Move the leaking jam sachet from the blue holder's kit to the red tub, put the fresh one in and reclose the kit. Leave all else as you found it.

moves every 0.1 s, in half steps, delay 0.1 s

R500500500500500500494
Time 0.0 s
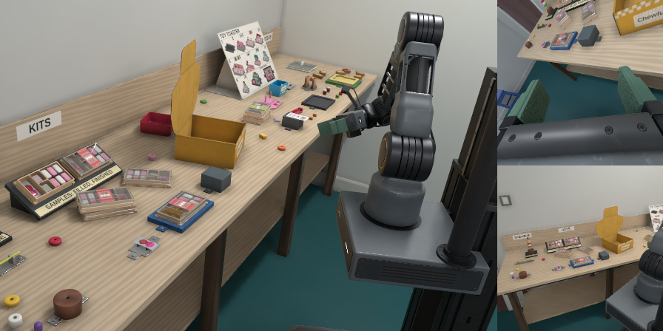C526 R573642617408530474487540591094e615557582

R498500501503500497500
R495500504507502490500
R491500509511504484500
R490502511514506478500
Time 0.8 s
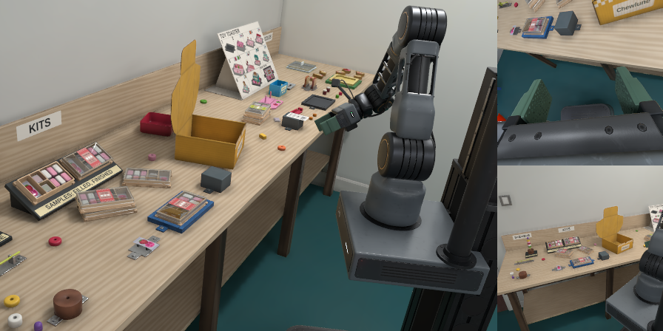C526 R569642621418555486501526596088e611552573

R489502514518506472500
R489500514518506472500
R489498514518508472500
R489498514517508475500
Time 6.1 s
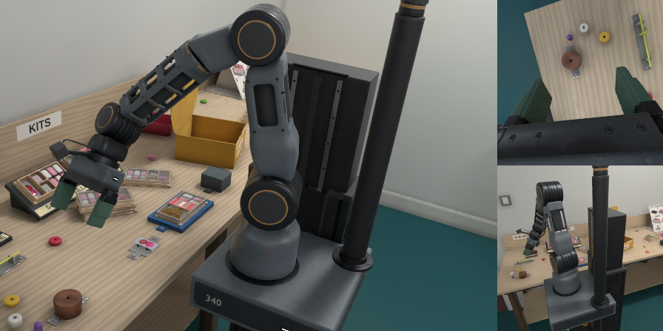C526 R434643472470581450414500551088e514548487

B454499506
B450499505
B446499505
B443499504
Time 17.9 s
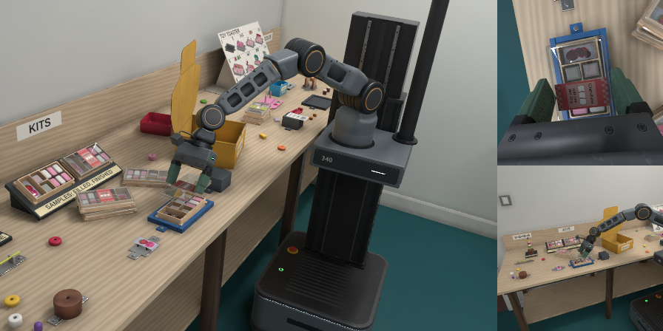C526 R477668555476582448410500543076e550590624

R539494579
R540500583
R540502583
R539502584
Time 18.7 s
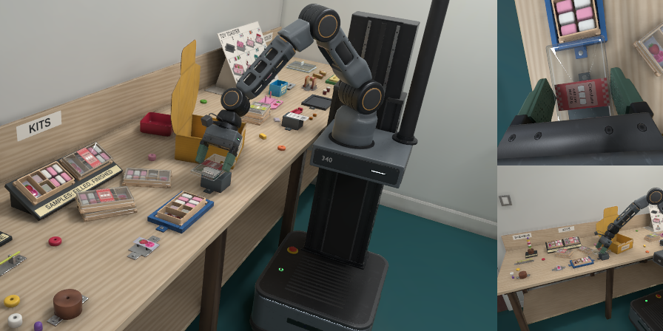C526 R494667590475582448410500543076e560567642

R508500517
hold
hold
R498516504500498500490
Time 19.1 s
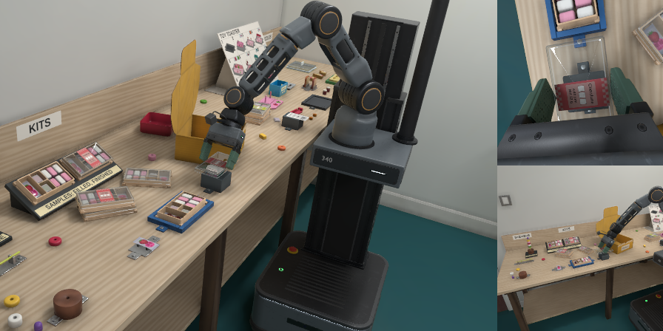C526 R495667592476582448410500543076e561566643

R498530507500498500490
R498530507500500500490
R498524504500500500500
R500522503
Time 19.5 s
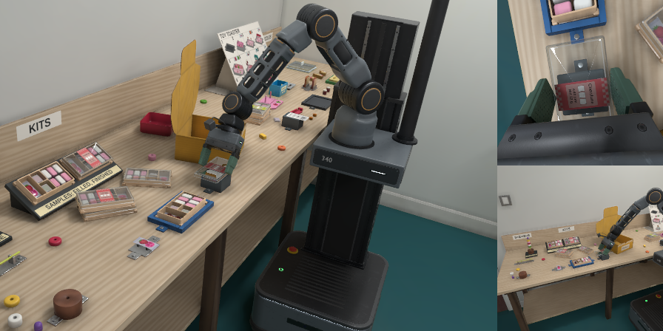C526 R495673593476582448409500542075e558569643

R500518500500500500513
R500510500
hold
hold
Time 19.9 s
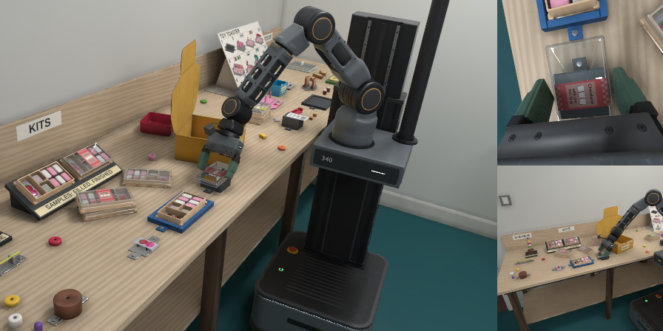C526 R495676593476582448409500542088e556570642

hold
hold
R496482487
R488466470
R477462447
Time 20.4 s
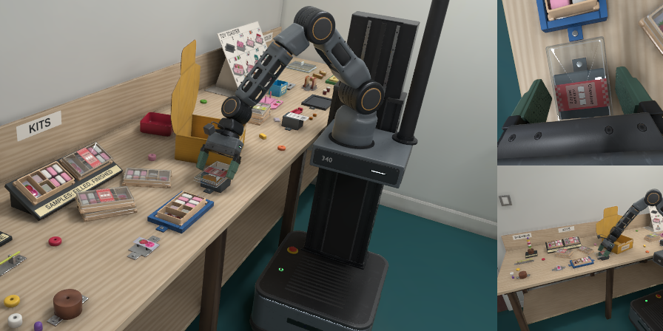C526 R494673591476582448409500542088e558569641

R467468427497500500460
R458482413496500501460
R456494407493498504460
R457502406489498505500
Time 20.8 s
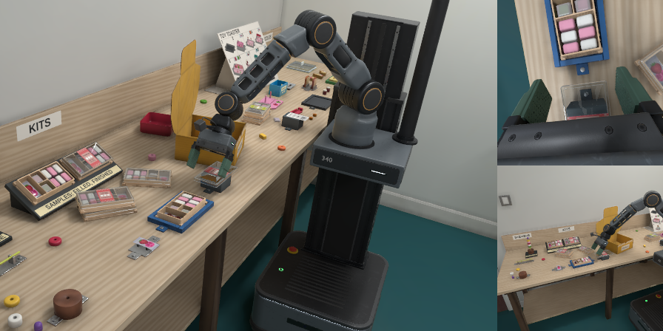C526 R486668575476581446409500541088e555576634

R457504406484498507460
R459504407484498507463
R463506417487498507500
R472504438489500505500
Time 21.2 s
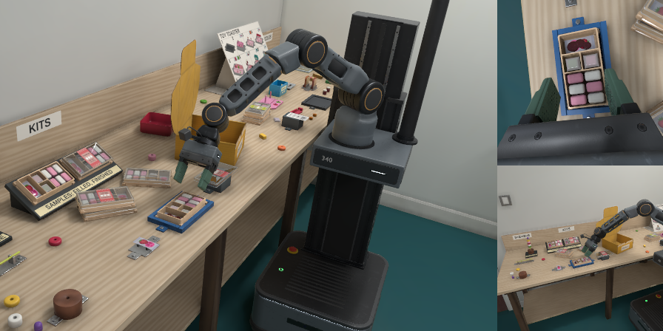C526 R478669557474575439408501540058e551586627

R480502458493500504500
R489500480
R496500493499500501500
hold
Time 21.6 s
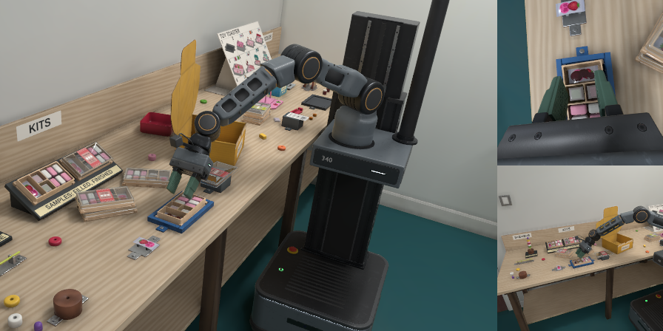C526 R474670547472571436408500539039e548595623

hold
hold
hold
R492512486
R485526470
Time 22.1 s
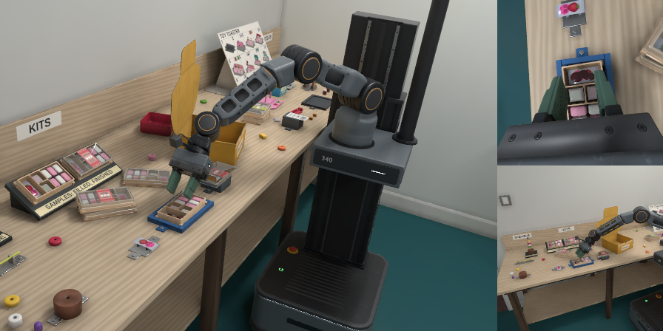C526 R473670546472571435408500540039e548597622

R484534466
R487530471499502501500
R493528484
R499528493
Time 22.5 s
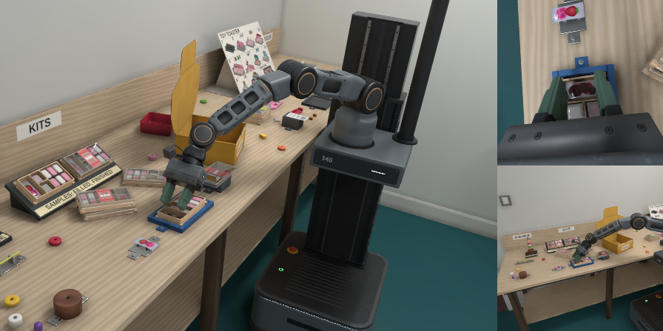C526 R470676540471571435408500540039e546608619

R499526499
R499522499
R500514500
hold
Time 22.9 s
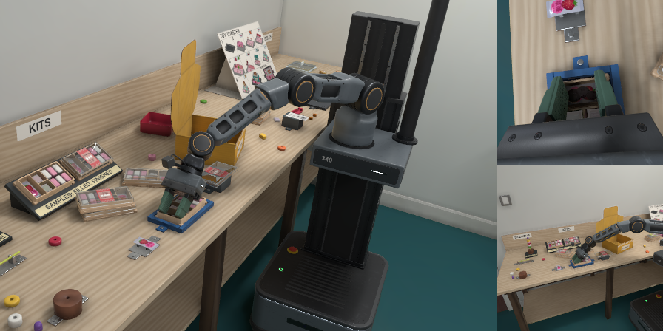C526 R470681539471570435409500540038e546612619

hold
R501506501500500497497
hold
hold
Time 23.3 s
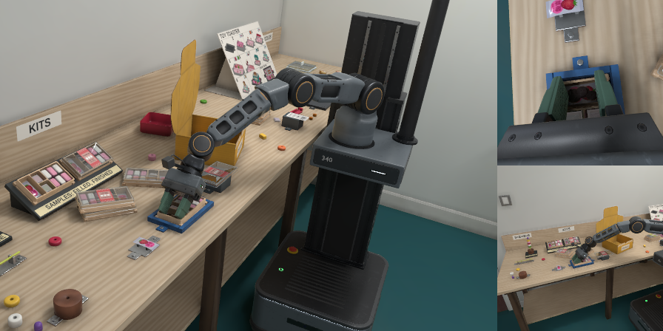C526 R470681539471570435409500540039e546612619

R500506500500500500497
R500506500500500500497
hold
R501506501501500499497
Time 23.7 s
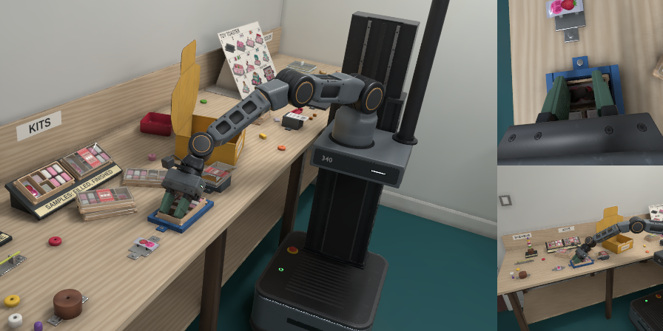C526 R470681539471570435409500540033e546612619

hold
R501506501500500500497
hold
R501506501500500500497
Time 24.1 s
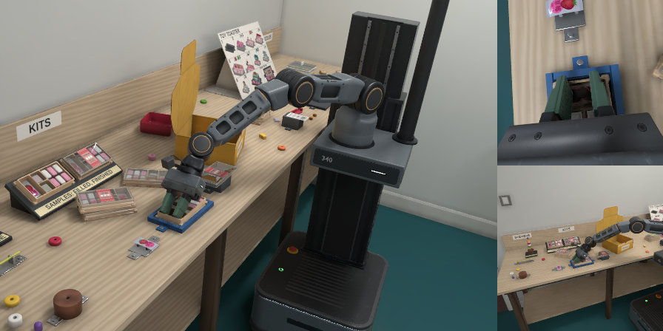C526 R470681539471570435409500541027e546612619

hold
R500506500501498499497
hold
R501506501500500500497
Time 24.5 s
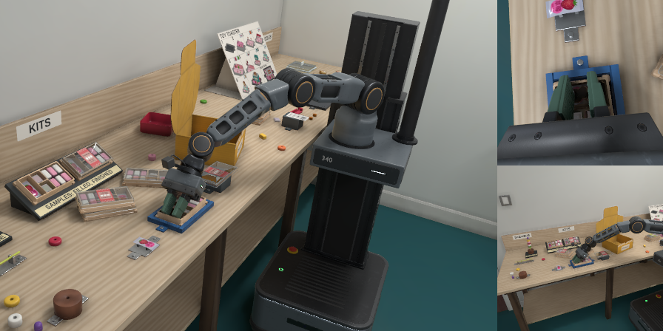C526 R470681539472570435408500540021e546612619

hold
R500506500501500499497
hold
R500506500500500500497
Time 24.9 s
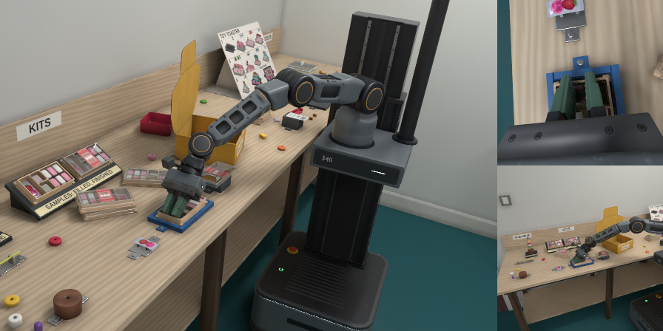C526 R470681539472570435408501540016e546612619

R501506501
R501506501501500501497
hold
R501508499501500499497
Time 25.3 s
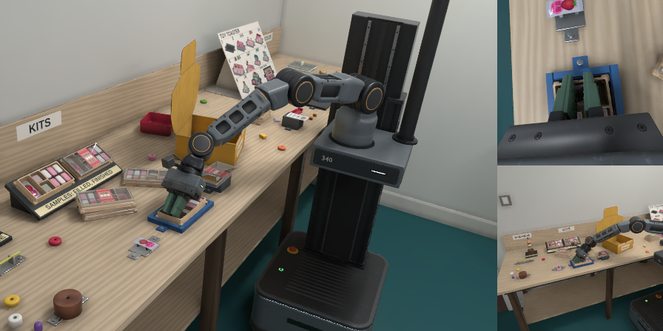C526 R470681540471570435409500540012e546612619

hold
R503506500501498499497
hold
R503508500501500499497
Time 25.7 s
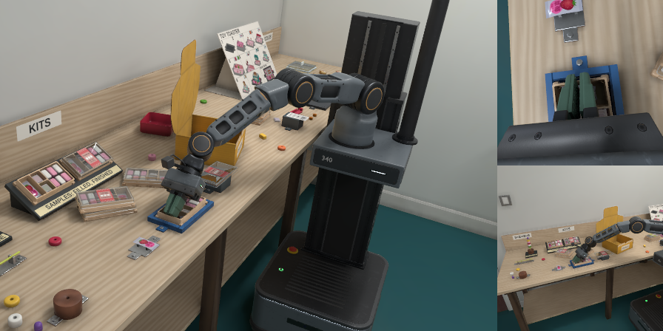C526 R470681539471570435408500540003e546612619

hold
R503506500
R501494499
R503478500
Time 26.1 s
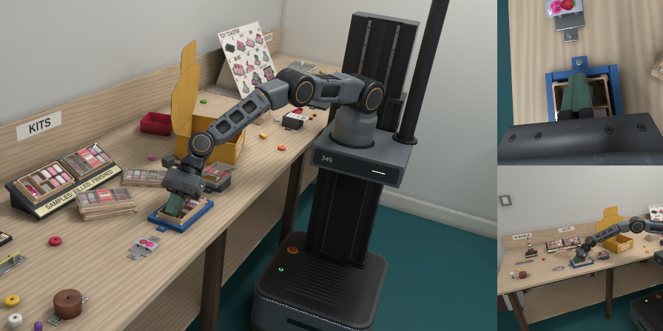C526 R470681540471570435408500540000e546611619

R504458499
R510444499
R527448496506502497500
R543458493509504495500
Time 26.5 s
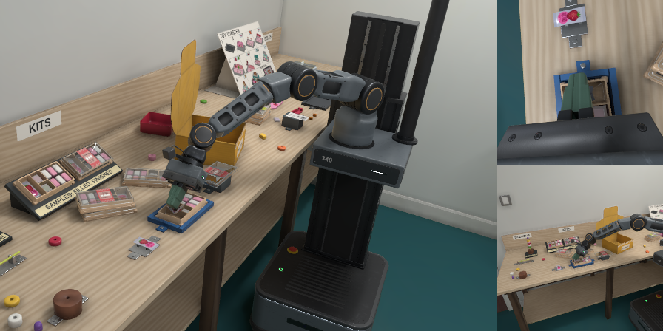C526 R471672539472571436409500540000e548602619

R541472491507504496500
R530484494506502497500
R514494500
hold
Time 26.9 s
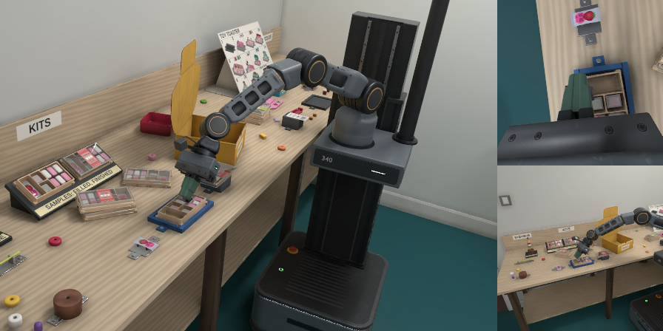C526 R479666538472575440409500542000e552595618

R500500500
hold
R501500499
hold
R501500499
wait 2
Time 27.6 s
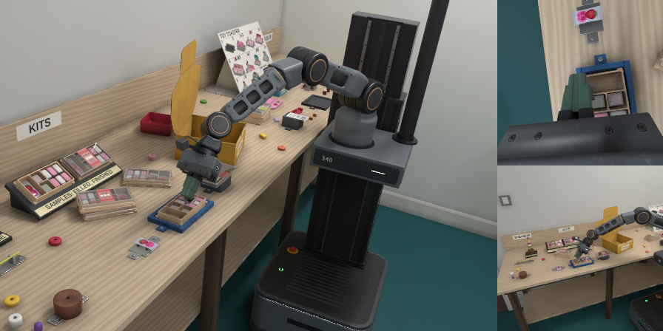C526 R479666538472575440409500542000e552595618

hold
R509496519
R522488543
R531480567503500500500
R538478580
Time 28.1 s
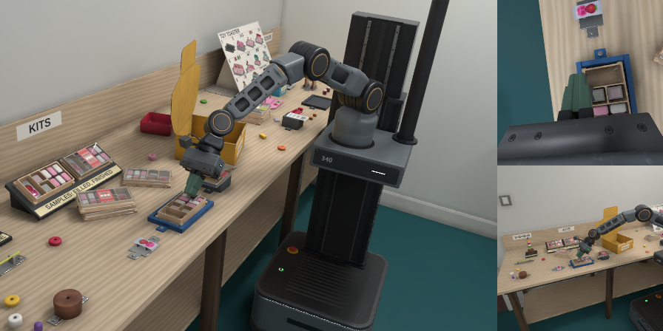C526 R482665542472575440409500542000e554589621

R542476590
R544474593501498499500
R544474593
R544476593501498499500
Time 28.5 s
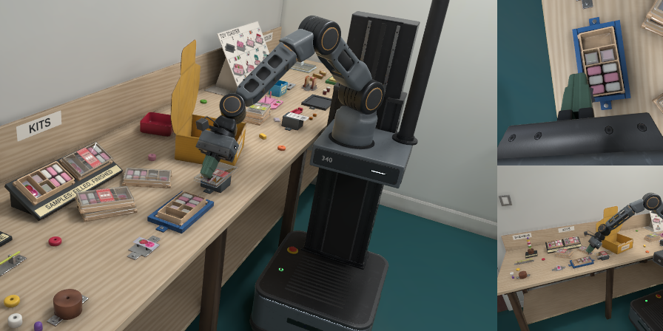C526 R492659563473576441409500542000e562569634

R544476593504498499500
R543476594
R543476594
R540478594
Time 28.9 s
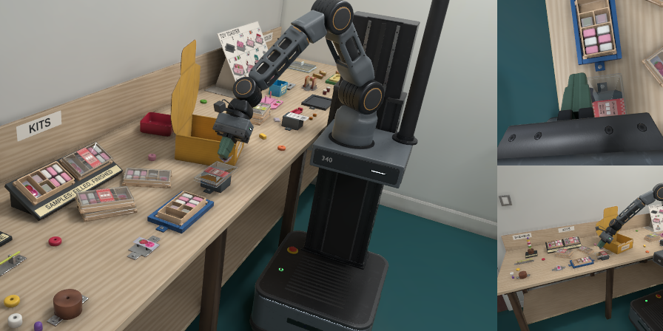C526 R502653584473577442409500541000e572558646

R540482597
R537484597501498499500
R533486598
R533488601500500500500
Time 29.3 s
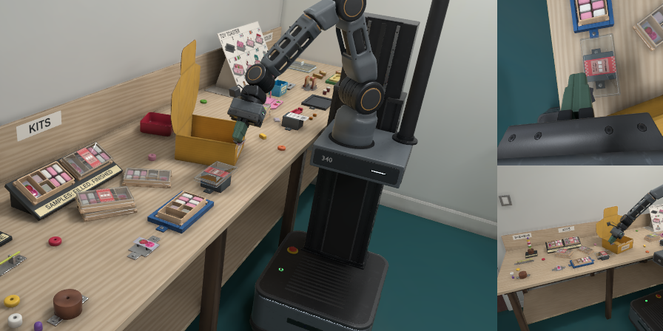C526 R510649605474577442409500541000e582551657

R530490601
R528492603
R528494603500502500500
R528496603
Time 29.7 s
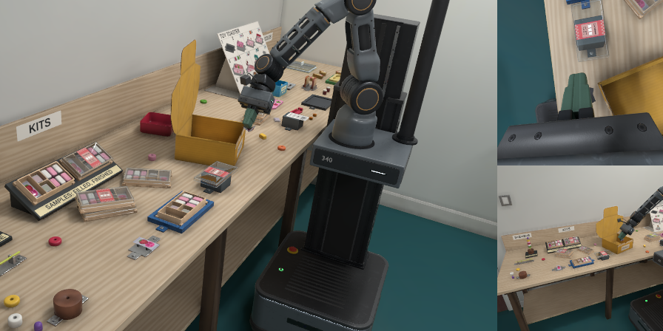C526 R516647624473576441409500541000e589549663

R527496604500500500500
R524494604499500501500
R524494604499502501500
R523496605
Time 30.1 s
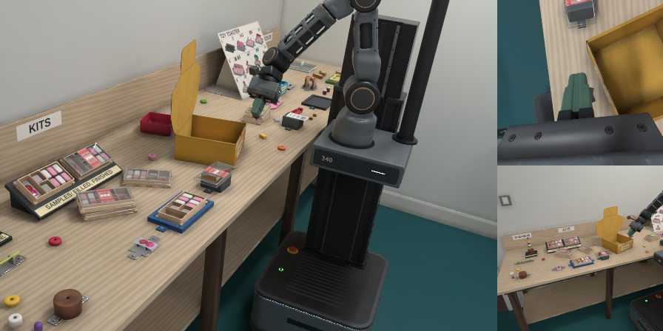C526 R522645647472575440409499542000e595548667

R513500606499504499500
R500504608497506500500
R485510606496508501500
R470514603497512503500
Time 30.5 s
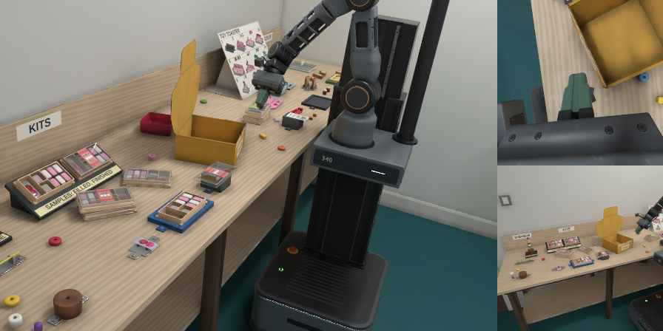C526 R525645672469573440411500545000e591549675

R456518596496514504500
R445520591494514503500
R435524589494514503500
R430524580494516506500
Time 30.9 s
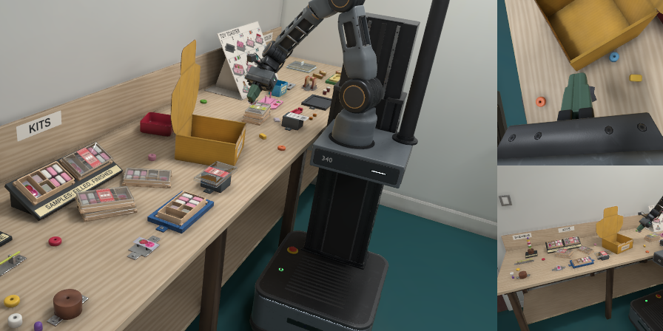C526 R515649692462570440416500554000e579555688

R426524573494514506500
R419524566494512506500
R415526559493510504500
R415524547494506503500
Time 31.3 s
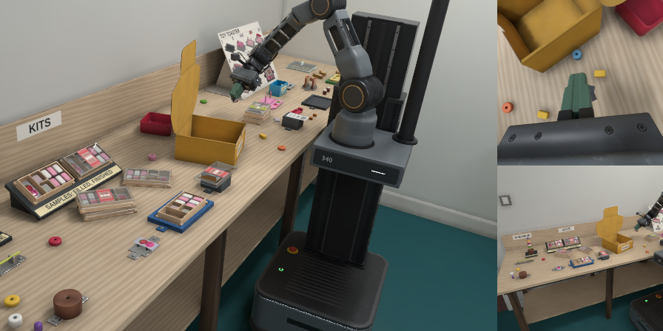C526 R498655707454565440421500561000e568566699

R411522537496504504500
R409522532494502506500
R409522526494502506500
R407522522494500506500
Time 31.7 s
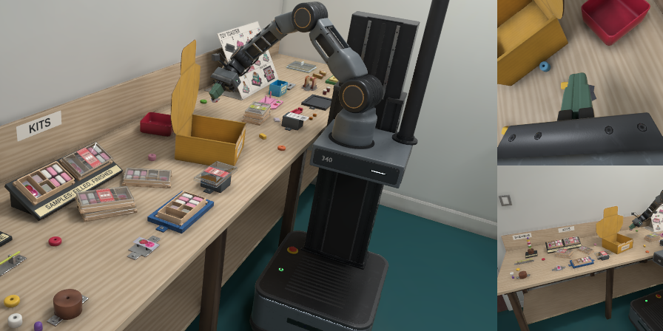C526 R479659716451561438422501562000e556581705

R412520509496500504500
R418518495496498504500
R428514480
R440512469500498503500
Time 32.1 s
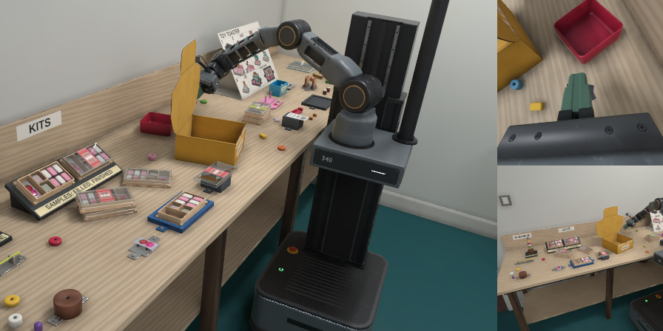C526 R461664716450558435421501561000e547596706

R447508459500496503500
R453506454499496501500
R463506461499498501500
R472504471499498501500
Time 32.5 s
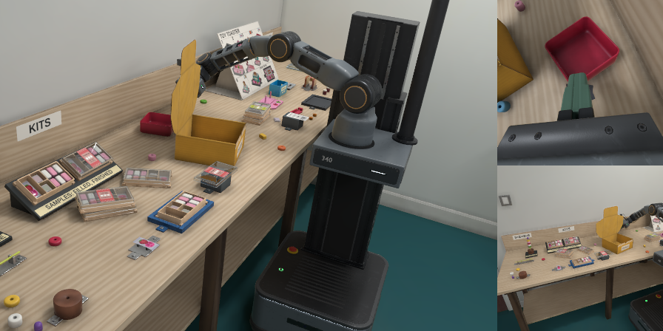C526 R451665709452557433419500559000e542603703

R485502484
hold
hold
R500500500
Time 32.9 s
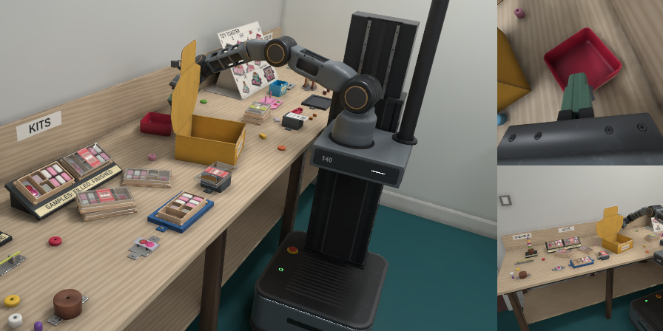C526 R447666705452556433419500558000e540606701

R499500496
R488504478499500501500
R477508461
R473516454499500501500
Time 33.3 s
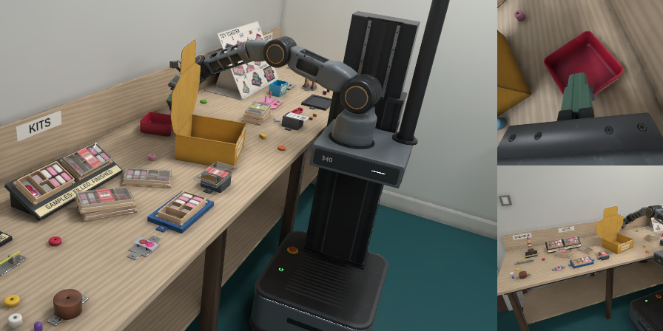C526 R445667700452555432419500558000e539607699

R477520458
R484528471499502501500
R491536484
R493536493
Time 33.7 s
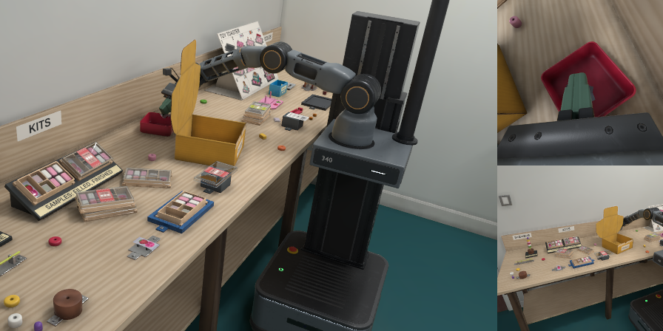C526 R441673694451555432419500558000e536612697

R496530496500500500534
R499518499
hold
R500500500
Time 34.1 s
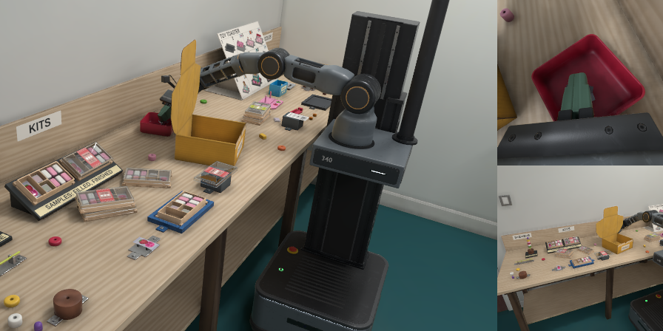C526 R440677693451555432419500558000e536616696

hold
hold
hold
hold
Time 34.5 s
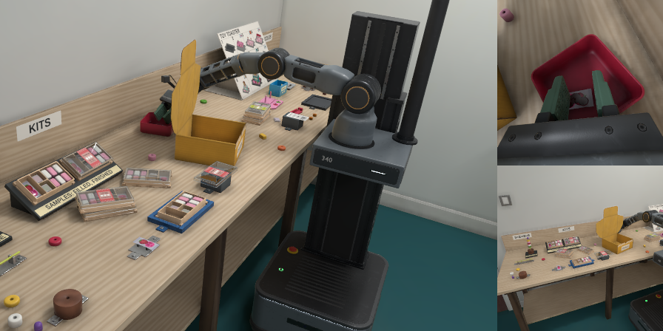C526 R440677693451555432419500558034e536616696

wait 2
R507478510
R516458523
R533450546
R546456563501502499500
